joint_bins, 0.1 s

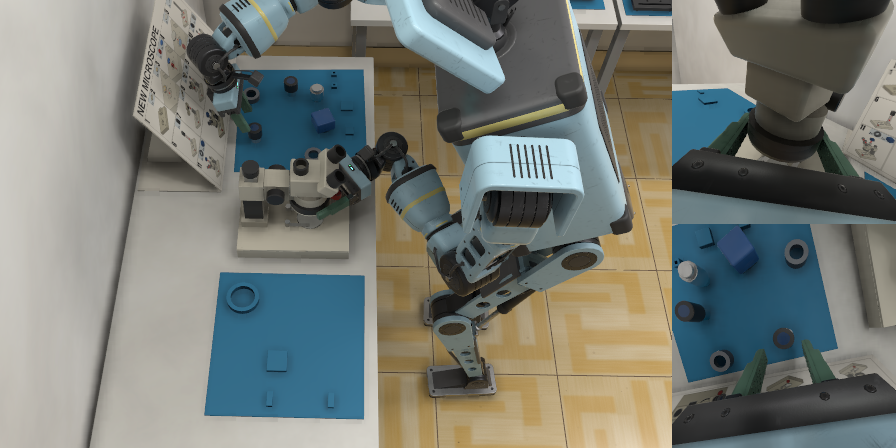R joints 111 19 -105 54 -74 88 -147, 581 -189 83, -31 0 -95, 1 100 0, 49. L joints 29 -5 -58 99 -88 -93 -103, 426 54 110, 83 56 -6, 56 -83 2, 85. Torso joints 411. Base. Camera 371 1084 1585, 0 -55 -84, -100 -1 1

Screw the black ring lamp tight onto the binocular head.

128 128 128 128 128 128 128 114 128 128 128 127 127 127 128 229 128 128 128 128
